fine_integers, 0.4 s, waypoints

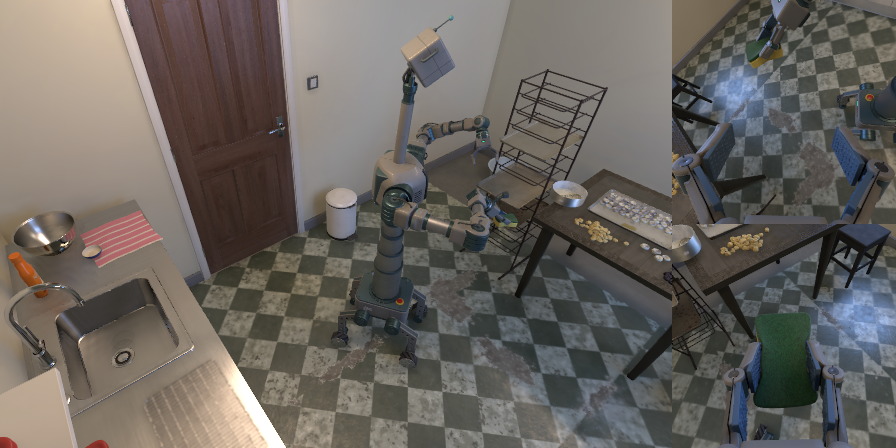R 517 97 1029, 73 30 -61, 37 -93 -1, 45. L 384 345 1161, 30 -69 -66, -95 -13 -30, 96. Base. Camera 232 -1537 2256, -25 71 -66, 94 33 0
51724,9748,102868,-26231,-5051,-12904,4507,38388,34511,116060,18467,-18418,11038,9600,0,0,0

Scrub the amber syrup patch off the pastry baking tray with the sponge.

51747,9747,102860,-26230,-5050,-12899,4260,38425,34488,116047,18461,-18416,11017,9600,11054,-4431,1588
